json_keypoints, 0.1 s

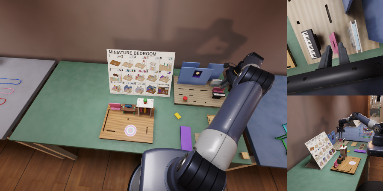R 624 -303 89, 0 26 -97, 100 0 0, 17. Base. Head 5 55. Camera 14 159 787, 57 5 -82, 10 -100 0
{"arm": {"points": [624.3, -334.8, 204.7, 605.6, -303.4, 88.9, 642.7, -303.5, 88.8]}, "base": [0.0, 0.0, 0.000], "head": [0.095, 0.964]}

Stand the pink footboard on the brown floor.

{"arm": {"points": [625.3, -334.7, 204.9, 607.0, -303.8, 88.9, 644.1, -303.8, 89.0]}}
